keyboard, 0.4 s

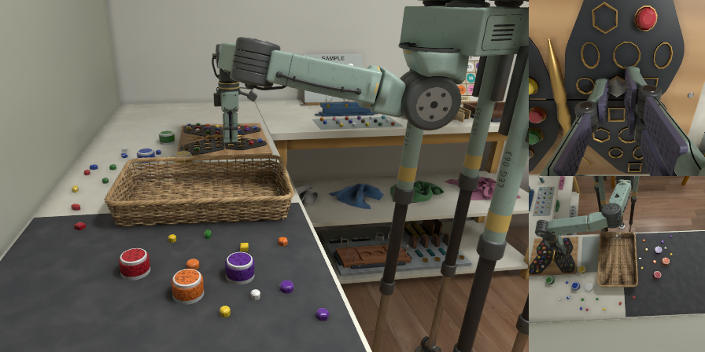R -106 402 1236, 0 100 0, 13 0 -99, 16. Base. Camera 437, 0 40 92, 100 0 0

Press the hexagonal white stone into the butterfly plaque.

> r4 z10
